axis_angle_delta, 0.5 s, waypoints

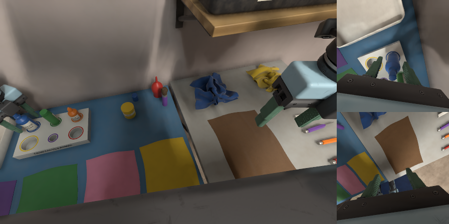R 314 -250 232, 2 0 -100, -15 -99 0, 70. L 518 438 42, -1 1 -100, 89 -46 -1, 56. Base. Head -8 56. Camera 198 -10 478, 55 -8 -83, -14 -99 0

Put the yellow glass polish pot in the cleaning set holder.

left position: -0.3 -0.9 8.0; rotation: 0.03 0.18 -0.98 2.0
base: 0.0 0.0 0.0
head: -0.1 -0.1
